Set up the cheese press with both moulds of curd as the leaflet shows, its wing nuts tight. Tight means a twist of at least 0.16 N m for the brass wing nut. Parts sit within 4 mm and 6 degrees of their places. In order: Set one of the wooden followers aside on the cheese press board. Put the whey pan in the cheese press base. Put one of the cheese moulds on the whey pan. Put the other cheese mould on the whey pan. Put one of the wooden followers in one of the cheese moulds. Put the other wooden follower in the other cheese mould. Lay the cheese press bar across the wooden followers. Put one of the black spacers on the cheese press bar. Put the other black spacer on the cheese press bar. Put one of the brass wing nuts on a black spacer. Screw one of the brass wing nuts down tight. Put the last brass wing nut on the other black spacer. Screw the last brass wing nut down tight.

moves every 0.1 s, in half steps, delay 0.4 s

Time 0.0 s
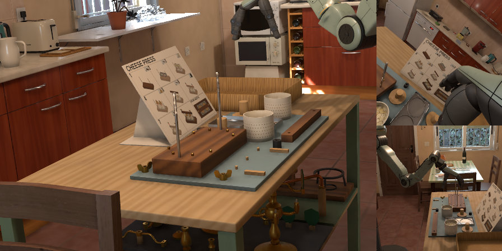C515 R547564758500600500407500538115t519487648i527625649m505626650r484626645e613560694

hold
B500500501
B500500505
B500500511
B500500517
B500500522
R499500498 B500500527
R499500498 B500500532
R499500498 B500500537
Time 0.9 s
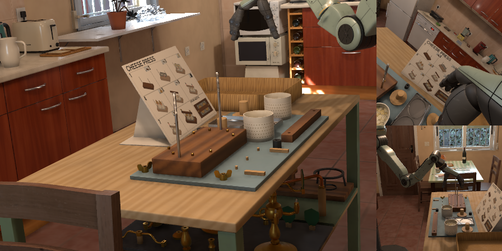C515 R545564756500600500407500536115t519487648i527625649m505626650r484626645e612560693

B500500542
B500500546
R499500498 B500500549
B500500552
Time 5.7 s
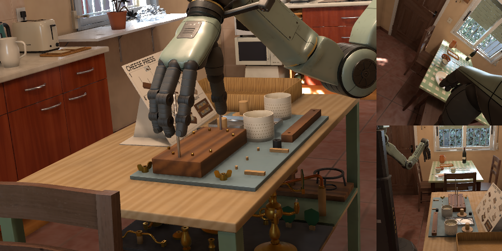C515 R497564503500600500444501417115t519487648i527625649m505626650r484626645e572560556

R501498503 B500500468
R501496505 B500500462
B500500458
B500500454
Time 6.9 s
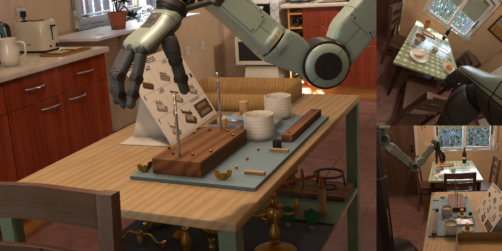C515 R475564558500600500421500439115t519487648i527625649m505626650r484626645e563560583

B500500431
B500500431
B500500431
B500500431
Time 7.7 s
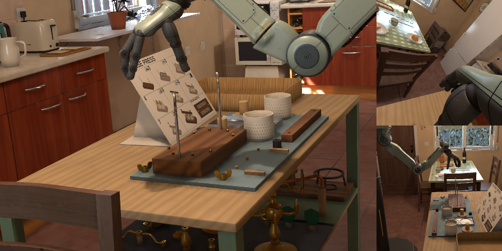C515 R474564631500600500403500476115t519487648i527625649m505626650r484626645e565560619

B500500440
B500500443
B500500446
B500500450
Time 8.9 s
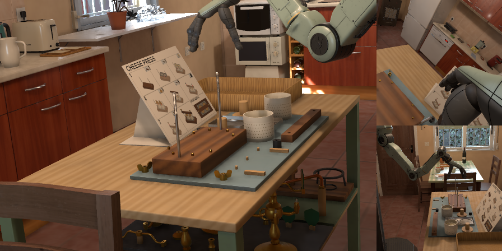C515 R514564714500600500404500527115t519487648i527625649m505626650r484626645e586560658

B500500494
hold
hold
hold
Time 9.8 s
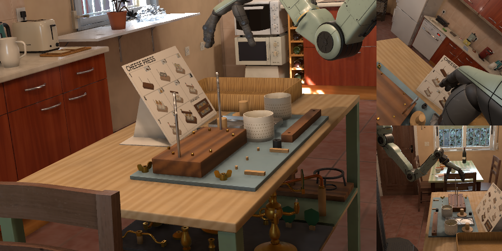C515 R524564724500600500406500535115t519487648i527625649m505626650r484626645e591560663

R500546500e502542499
R500538500e500540500
R501538502e500540500
R503540500e500540500
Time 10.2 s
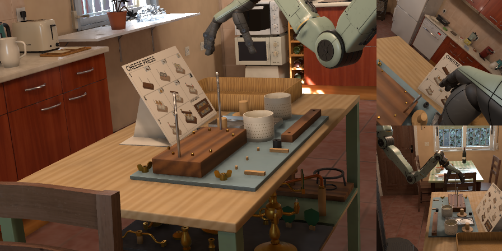C515 R524571724500600500406500535115t519487648i527625649m505626650r484626645e592566662

R502538499e500540500
R500538500e500540500
R500540500e500540500
R500534500e498538501
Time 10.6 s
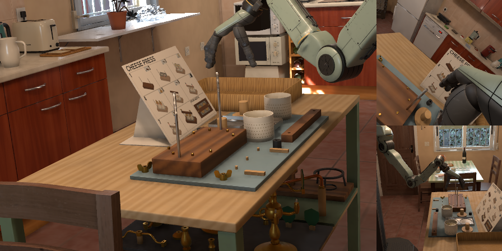C515 R524581725500600500406500535115t519487648i527625649m505626650r484626645e592576662

R500520500e497528505
hold
hold
hold
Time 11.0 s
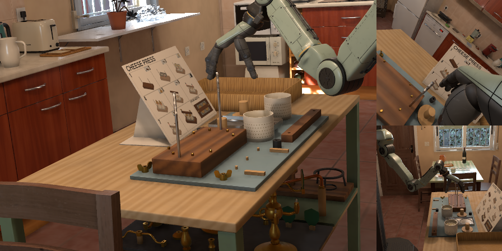C515 R524590725500600500406500535115t519487648i527625649m505626650r484626645e592585662

hold
hold
hold
Ri501500500r500494501
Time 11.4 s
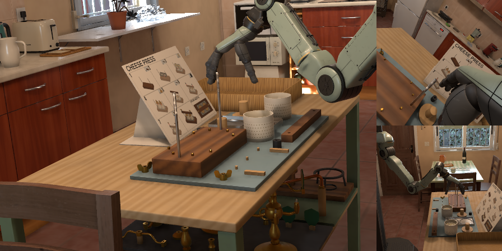C515 R524592725500600500406500535115t519487648i527625649m505626650r484626645e591588663

Ri502500500m501500500r500468498
Ri503500500m502500500r501430472
Rm503500500r503433442
Rr507465443
Rr503492467
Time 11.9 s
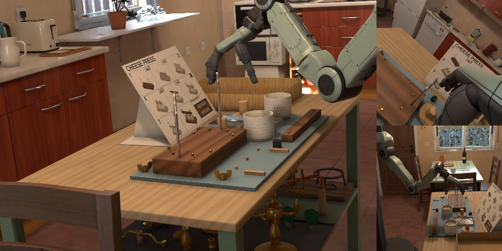C515 R524592725500600500406500535115t519487648i528625649m505626650r484621646e592588663

Rr499500489
Rr500500495
R497506503500504500500t500503501i500495501m500497500
R492516512500512500500t500506501i500491501m500494500
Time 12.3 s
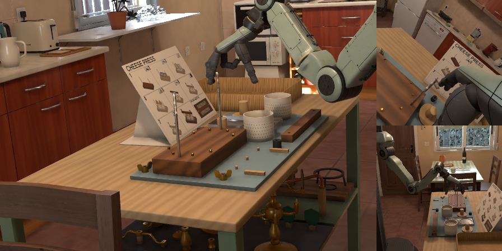C515 R524592725500600500406500535115t519487647i530625649m508626650r487549587e592588663

R486530523500520500500t500509501i500489500m500491500
R481542533500528500500t500510500i500490500m500490500
R478548538500534500500t500510500i500491500m500489500
R476550540501536502500t500510500i500490500m500489500
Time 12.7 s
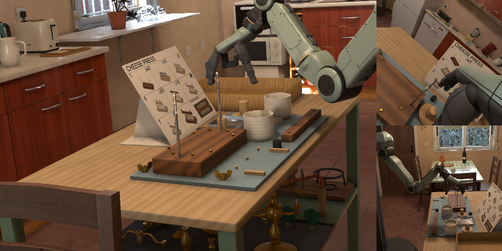C515 R523593725500600500407500537115t520488648i530621650m508624650r487549580e591588663

R478550538503536500500t500510500i500490500m500489500
R479546537503534500500t500511500i500489500m500490500
R482542531503528500500t500511500i500489500m500490500
R489542521501520502500t500510500i500489500m500489500
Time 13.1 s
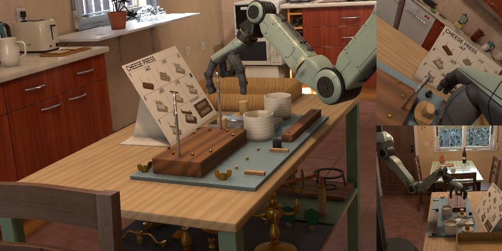C515 R519602733500600499418501557089t520502649i530608650m508611650r487549580e590589661

R492538509501510502500t500510500i500496500m500489500
R497520503t500508500i500496500m500495500
R500504500t500502500m500497500
Rt500499500i500499500
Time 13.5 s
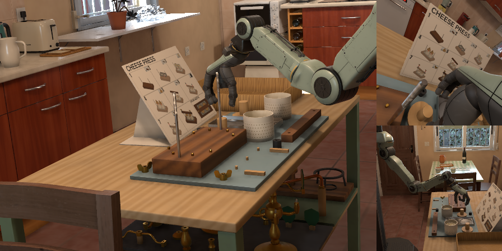C515 R515612740500600499433501574061t520515649i530593650m508597650r487549580e588589659

Rt500505499i500496499m500495499r500500498
R500508500t500502500i501500500m500499500r499500500
R500530500500502500500
R499550498i500502500r500500501
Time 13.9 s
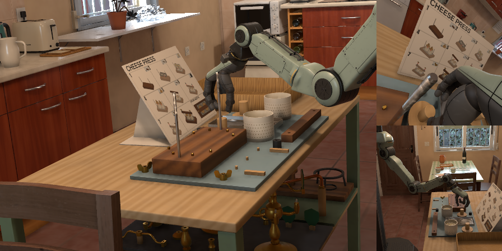C515 R515616741500600500435500576047t520522649i530588650m508589650r487549580e588590658

R499554498502500499500m500501500
R500544500
R500520500
R502504499
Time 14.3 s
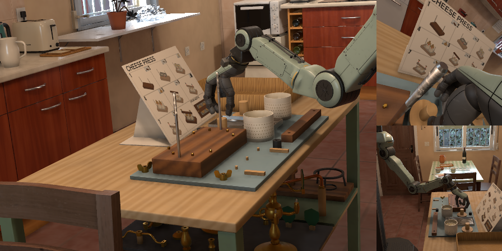C515 R515621741500600500436500577044t520524649i531588650m508587650r486549580e588590658

hold
hold
Rt500503500i500498500m500497500
Rt500505500i500496500m500495500
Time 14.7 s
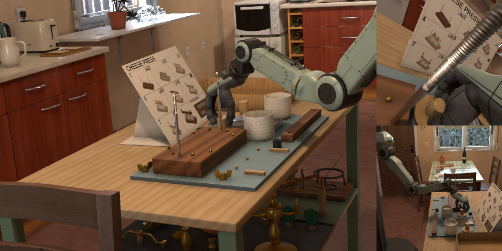C515 R514628741500600500435500576045t520524649i531588650m508588650r487549580e590592656

Rt500505500m500495500
R500500500t500505500i500496500m500495500
Rt500504500i500496500m500495500
Rt500504500i500496500m500495500
Rt500504500i500496500m500495500
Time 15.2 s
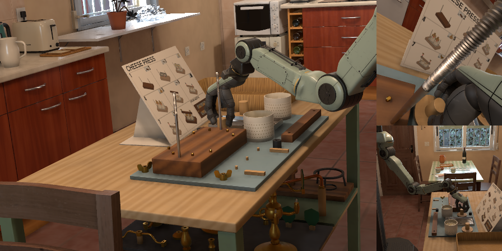C515 R515628741500600500435500576038t520527649i531586650m508584650r487549580e590592656

Rt500505500i500496500m500495500
Rt499500500i500496500m500500499
Ri500496500m500501499
Rt500507499i500499500m500496499r500500499
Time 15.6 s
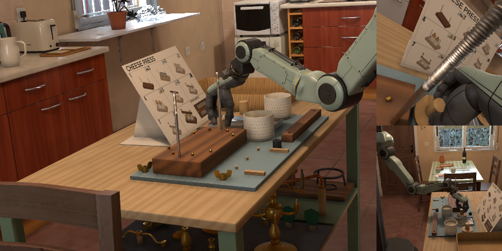C515 R515628741500600500435500576028t520532649i530581650m508579650r487549580e590592656

Rt501514497i499497499m500493499r500500496
Rt502515496m500493498
Ri499495498m500492497r500500496
Rr500500497
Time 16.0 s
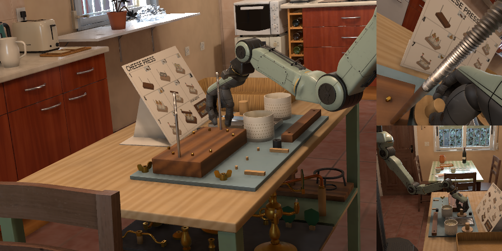C515 R515628741500600500435500576027t519532649i531577650m508578649r487549580e590592656

Rt501513497r500500497
Rm499493498r500500497
Rr500501497
hold
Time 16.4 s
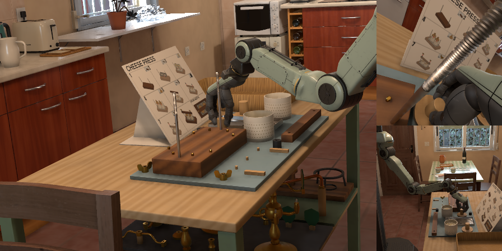C515 R515628741500600500435500576024t520534649i530578650m509577650r487549575e590592656

R500494500r500501497
R500476500
R502454499r500501497
R506430495m500492497
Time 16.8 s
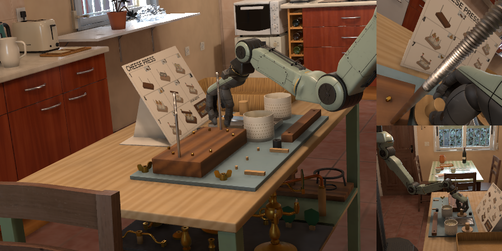C515 R515628741500600500435500576024t520534649i530578649m508577650r487550571e590592656

R515416484t500514496i499494499r500501499
R528412468t501516496i499493499m500491497
R541424450t501518495i499492498m500490496
R551450431
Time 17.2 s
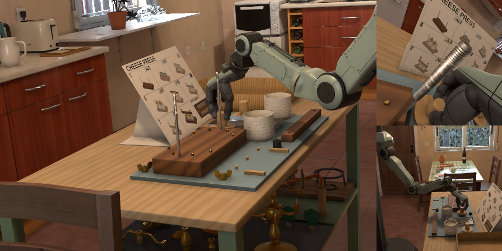C515 R515621741500600500435500576024t520534649i530578649m508577650r487551568e589592656

R553474416
R546494407
R536506402
R522516398
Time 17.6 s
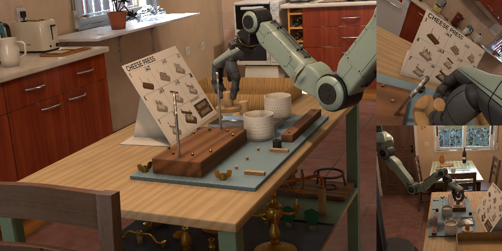C515 R522604732500600501436499576023t520535649i530577650m508577650r487551567e590592656

R511522394
R507530396
R504534398
R505540400499500498500
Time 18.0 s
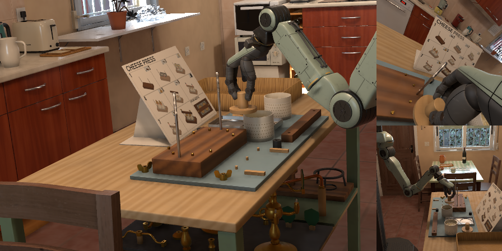C515 R531603712499600501436499577023t520535649i531577650m508577650r487551567e596602644

R508542400
R508542403
R506540407
R507540414
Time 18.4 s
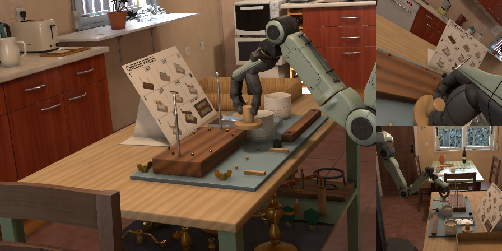C515 R532609689500600501436499577023t520535649i531577650m508577650r487551567e603609629

R506540431
R501538459
R500532482
R500518494
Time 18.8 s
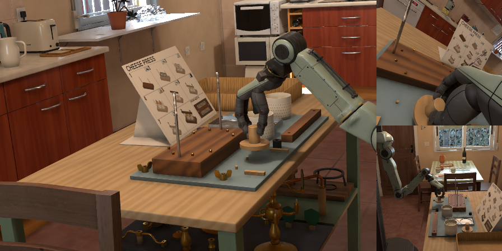C515 R534619668500600502436499577023t520535649i531577650m508577650r487551567e614614615

hold
hold
R501506502
R503514500
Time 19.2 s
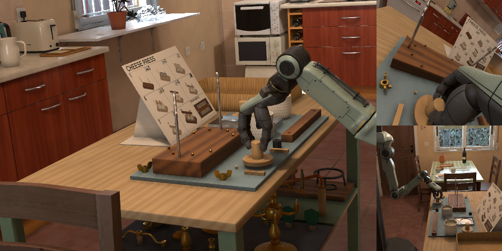C515 R534626660501600501436500577023t520535649i531577650m508577650r487551567e622616609

hold
R500502500503500500500
hold
R500500500500500500500
